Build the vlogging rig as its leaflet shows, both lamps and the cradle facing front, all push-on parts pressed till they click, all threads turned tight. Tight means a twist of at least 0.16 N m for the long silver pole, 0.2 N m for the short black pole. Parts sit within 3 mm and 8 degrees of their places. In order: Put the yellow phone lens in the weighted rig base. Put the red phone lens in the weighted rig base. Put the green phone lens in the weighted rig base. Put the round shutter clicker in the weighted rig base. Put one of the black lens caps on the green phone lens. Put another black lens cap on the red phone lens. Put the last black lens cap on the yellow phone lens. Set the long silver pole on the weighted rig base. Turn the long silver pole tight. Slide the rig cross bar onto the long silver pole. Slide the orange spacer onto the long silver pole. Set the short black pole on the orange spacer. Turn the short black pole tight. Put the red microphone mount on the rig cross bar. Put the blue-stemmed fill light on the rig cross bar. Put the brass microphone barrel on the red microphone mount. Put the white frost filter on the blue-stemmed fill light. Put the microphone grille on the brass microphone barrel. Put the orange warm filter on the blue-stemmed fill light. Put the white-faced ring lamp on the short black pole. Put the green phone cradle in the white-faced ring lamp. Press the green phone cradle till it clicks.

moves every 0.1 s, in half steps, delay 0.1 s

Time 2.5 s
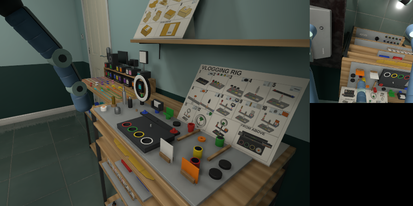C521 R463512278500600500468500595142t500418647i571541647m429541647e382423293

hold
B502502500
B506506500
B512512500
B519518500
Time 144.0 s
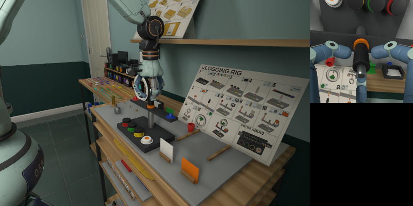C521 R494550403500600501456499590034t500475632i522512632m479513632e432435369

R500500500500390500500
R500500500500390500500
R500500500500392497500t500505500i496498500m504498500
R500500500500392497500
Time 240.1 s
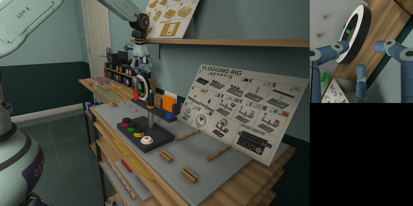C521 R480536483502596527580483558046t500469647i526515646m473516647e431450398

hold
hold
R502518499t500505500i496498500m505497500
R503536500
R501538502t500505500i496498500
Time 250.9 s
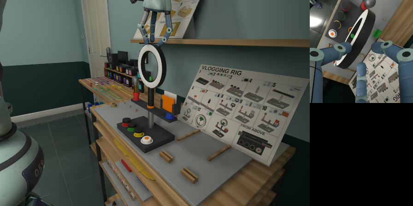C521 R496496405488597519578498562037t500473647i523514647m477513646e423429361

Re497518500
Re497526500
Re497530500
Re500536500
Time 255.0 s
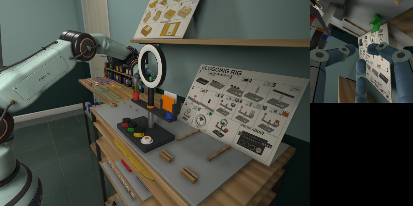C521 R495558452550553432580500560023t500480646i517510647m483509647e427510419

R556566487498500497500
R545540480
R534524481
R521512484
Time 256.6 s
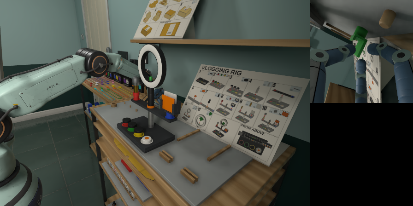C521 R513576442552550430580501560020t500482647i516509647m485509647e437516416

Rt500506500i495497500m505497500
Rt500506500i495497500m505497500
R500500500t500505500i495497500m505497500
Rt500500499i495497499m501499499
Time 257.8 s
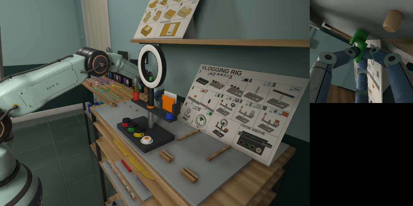C521 R514575440552550430580501560002t500490647i506505646m494505646e437514415

R500458500
R500472500
hold
hold
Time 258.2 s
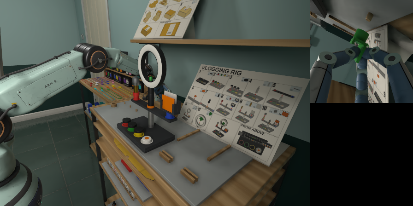C521 R514568440552550431580501560002t500490647i506505646m494505646e436512414

Ri488488490m513488490
hold
R505500504 B498499500
R511500507 B495498500
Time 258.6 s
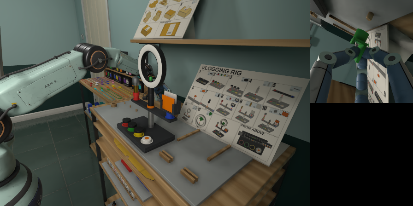C521 R514568441552550430580501560001t500489647i506505646m494505646e436512414

R515498509i488488491m512487490 B492497500
R517498512 B489497500
R515500513 B489497500
R514500512 B490497500
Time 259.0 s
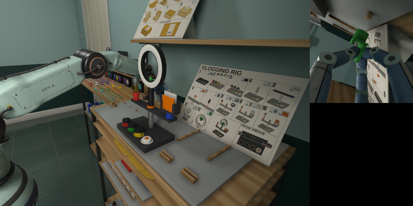C521 R514568440552550430580501560001t500489647i506505646m494505646e434520413

R512500509 B493497500
hold
hold
R501502502i489488491m512486490
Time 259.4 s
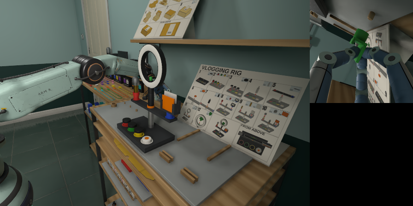C521 R514568440552550430580501560001t500489647i506505646m494505646e433523413

hold
hold
R494488512501492502500
R486472528500484503500
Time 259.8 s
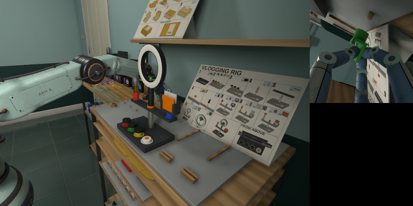C521 R514567441553550432578501562001t500489647i506504646m494504646e432521413

R473450541498472507500
R460434546497460510500i490488492m511486490
R445422540494450512500
R431422525490442513500
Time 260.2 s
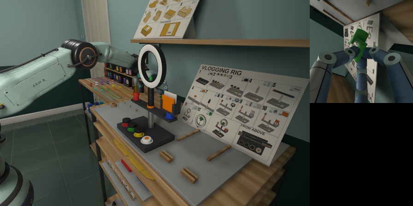C521 R506554451567552448558508581002t500489647i506504646m494504646e424501409

R424434506488440514500
R420446488488440514500
R419460474491440512500
R416470464494440512500
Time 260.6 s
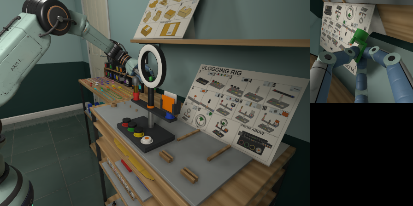C521 R489541451580556478514518597002t500489647i506504646m494504646e411473389

R410478453499438511500
R411486447503438510500i491488493m510486491
R412488439507440512500
R413486430511440511500
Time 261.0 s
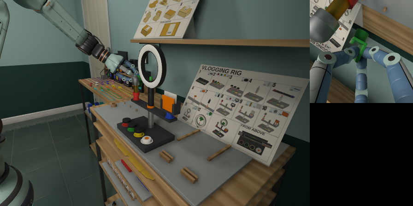C521 R469537441577561517466516593002t500489647i506504646m494504646e398456357

R428474419519444508500
R446464408524450504500
R480454399523466497500
R514448398519480493500
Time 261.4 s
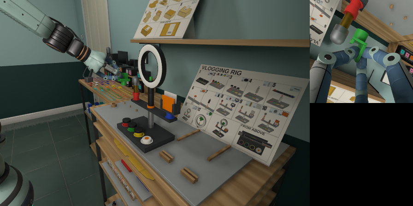C521 R457529422563556553435501576002t500489647i506504646m494504646e378454323

R544454403512492493500
R560464408507500492500
R566474421501500494500t500516491i492488493
R564480435498498497500
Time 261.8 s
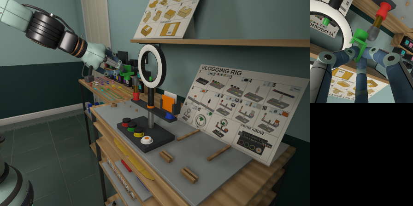C521 R469521402564549559432500573002t500489647i506504646m494504646e357455329

R553484457497496500500
R540486474500494500500
R527490486500492500500
R519492493500494500500
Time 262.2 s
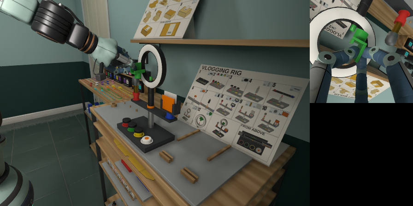C521 R478518396561550562429501570002t500488647i506504646m494504646e361454339

R512494499500496500500
R504498499
hold
hold
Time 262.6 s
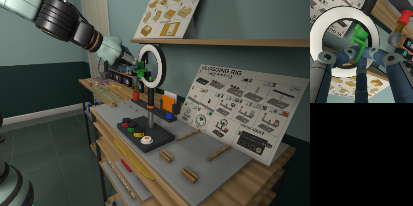C521 R479517395560550563427501569002t500488647i506504646m494504646e362454341

R514502515499506498500
R526502528497512500500t500517491m509486492
R532502528
R531500524
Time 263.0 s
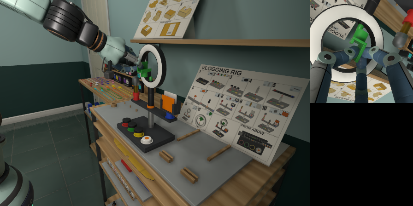C521 R484518400563551559431502572002t500488647i506504646m494504646e367453339

R523500517
R517500512
hold
hold
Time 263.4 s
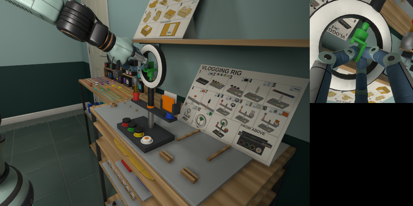C521 R488518402563551559431502572002t500488647i506504646m494504646e372453340

hold
hold
R500502500502500499500
R500506500
R500508500500500497500
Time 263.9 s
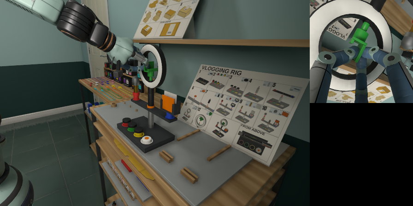C521 R488518402563550559431502572002t500488647i506504646m494504646e372453340

R500510500
R500510500500500500500
R500508500t500516492i485491489m515491489
R500508500
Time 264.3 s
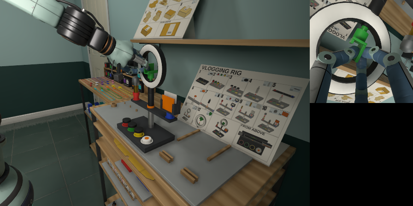C521 R488520402564549559431502572002t500488647i506504646m494504646e373453340

R500510500
R500510500
R500508500
R500506500
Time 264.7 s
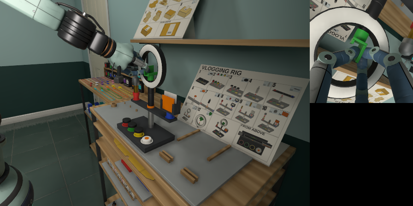C521 R488522402564549559431502572001t500489647i506505646m494505646e374452340

R500500500
hold
hold
hold
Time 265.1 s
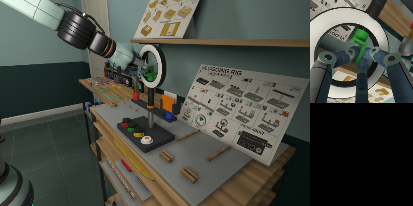C521 R488522402564549559431502572001t500489647i506505646m495505646e374452340

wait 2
Rt500509495i491493494m509493494
Rt500502499i498499499m502499499
Rt500498500i501501500m499501500
Rt500497500i503502500m497502500
Rt500493500i507504500m493503500
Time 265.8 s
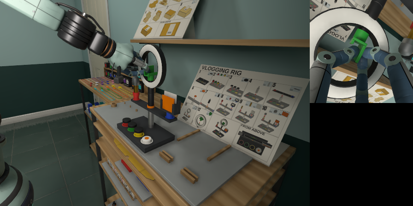C521 R488522402564549559431502572006t500487647i507506646m493506646e374452340

R498500501500498500500t500492499i508504500m492503500
R495496504500488503500t500495499i507503500m493503500
R491492507501478504500t500499499i505501500
R486492508501476504500t500501500m497501500
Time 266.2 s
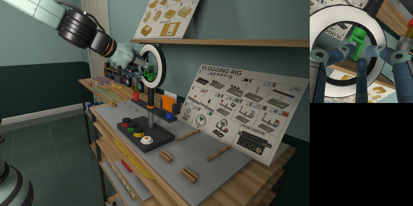C521 R487521403558550565425501566021t500480646i515510646m485509646e374452341

R485494509500480503500
R485494509502486503500
R485494507505496506500
R483492498511514514500m500500501
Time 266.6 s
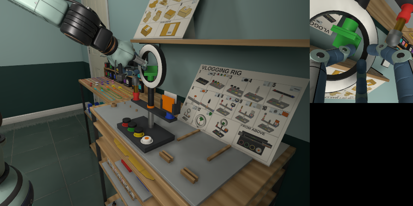C521 R483520405549551571419497559022t500481647i516510646m484510646e375452342

R481490489518528524500
R488494484526538533500
R498500478531542537500
R507506477532542538500
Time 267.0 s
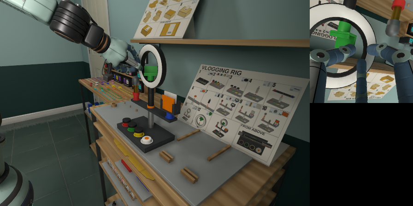C521 R481518402556550566441469574022t500481647i516510646m484510647e368453340

R510512474535542539500
R515514473537542537500
R518514474537542537500
R516514475538540536500
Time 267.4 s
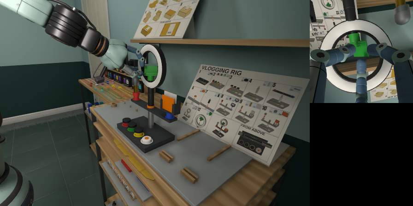C521 R484521396562550561479436574022t500481647i516510646m484510647e368453341

R516516475537540535500
R518516478539542533500
R519516485540542532500
R520516497539542531500
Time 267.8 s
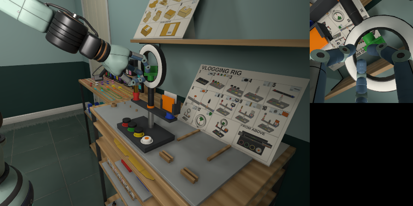C521 R488524391567550555519417552022t500481647i516510646m484510647e370453342

R521516504536538527500
R511512511525524519500
R499506518513510510500
R492500519
